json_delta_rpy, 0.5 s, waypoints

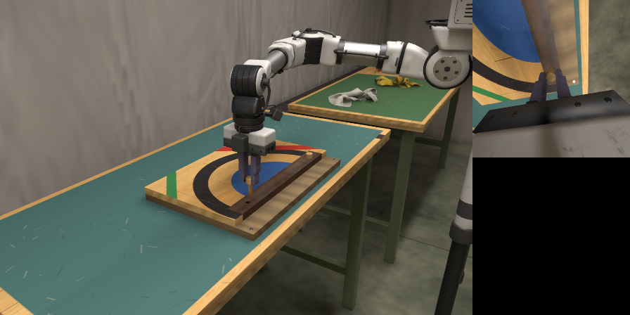R 541 456 99, 0 0 -100, -100 0 0, 18. Base. Camera 83 1119 488, 55 -74 -39, -81 -59 -3

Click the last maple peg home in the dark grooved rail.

{"arm": {"position": {"x": -4.6, "y": 7.1, "z": -4.7}, "rotation": {"roll": 0.2, "pitch": 0.0, "yaw": 0.0}, "grip": 0.00}}
